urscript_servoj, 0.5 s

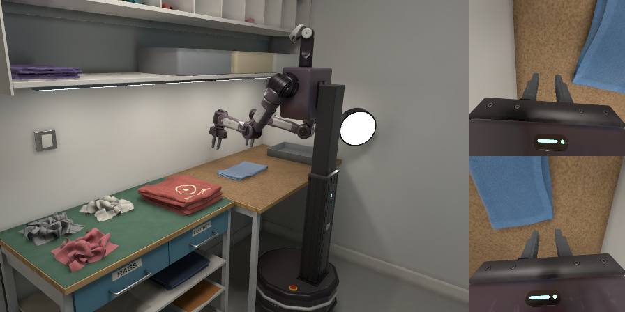R joints 4 -3 -6 100 -29 -97 -55, 481 -133 948, 14 1 -99, 99 0 14, 29. L joints 29 -2 -13 71 -49 -90 -25, 588 94 955, 17 5 -98, -98 -5 -18, 29. Torso joints 884. Base. Camera -779 1760 1517, 57 -78 -28, -80 -60 3
servoj([0.0650, -0.0580, -0.1095, 1.7498, -0.5012, -1.6963, -0.9676]) # right
rq_move(189) # right
servoj([0.5110, -0.0286, -0.2303, 1.2309, -0.8467, -1.5721, -0.4442]) # left
rq_move(189) # left
set_torso([0.884])
set_base([0.000, 0.000, 0.0000])

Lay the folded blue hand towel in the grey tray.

servoj([0.0659, -0.0576, -0.1096, 1.7481, -0.5011, -1.6956, -0.9676]) # right
servoj([0.3878, -0.1200, -0.0156, 1.1691, -0.6181, -1.7499, -0.8636]) # left
set_base([0.000, 0.000, -0.0001])
